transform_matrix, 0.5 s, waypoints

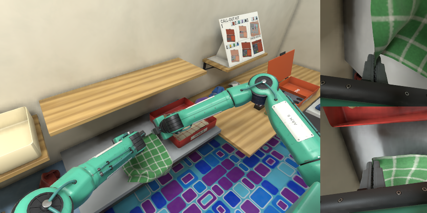R 745 -78 923, 66 9 -75, -75 -1 -66, 2. L 742 144 922, 63 21 -74, -76 -2 -65, 2. Base. Camera 183 281 1605, 64 -46 -61, -58 -81 -1
right matrix: 0.066 -0.749 0.660 0.745 -0.996 -0.009 0.089 -0.078 -0.061 -0.663 -0.746 0.923; gripper: 0.002
left matrix: 0.153 -0.758 0.634 0.742 -0.977 -0.020 0.212 0.144 -0.148 -0.652 -0.744 0.922; gripper: 0.002
base: 0.000 0.000 0.000

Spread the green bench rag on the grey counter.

right matrix: 0.060 -0.806 0.589 0.791 -0.996 -0.007 0.091 -0.077 -0.069 -0.592 -0.803 0.890; gripper: 0.005
left matrix: 0.138 -0.817 0.560 0.789 -0.977 -0.019 0.213 0.145 -0.163 -0.577 -0.801 0.889; gripper: 0.000
